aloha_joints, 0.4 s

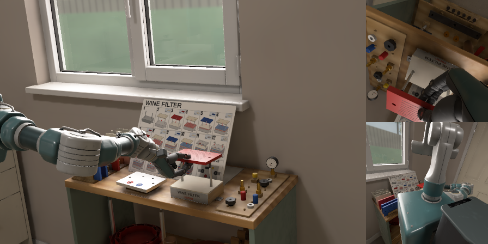R joints 75 75 -92 114 35 -40 -120, 605 -300 146, 99 10 -4, -4 -1 -100, 5, tips 15 36 125, 24 56 125, 6 56 125, -10 43 56, -22 42 51. Torso joints 627. Base. Camera -225 -1524 701, 54 80 -27, 82 -57 -7
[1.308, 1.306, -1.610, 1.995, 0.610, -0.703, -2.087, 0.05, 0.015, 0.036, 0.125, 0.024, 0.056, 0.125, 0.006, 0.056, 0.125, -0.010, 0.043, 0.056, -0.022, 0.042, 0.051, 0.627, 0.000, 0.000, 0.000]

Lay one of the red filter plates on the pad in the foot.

[1.269, 1.296, -1.612, 1.981, 0.549, -0.677, -2.038, 0.00, 0.017, 0.055, 0.118, 0.022, 0.047, 0.122, 0.005, 0.048, 0.122, -0.010, 0.043, 0.056, -0.021, 0.042, 0.051, 0.627, 0.000, 0.000, 0.000]
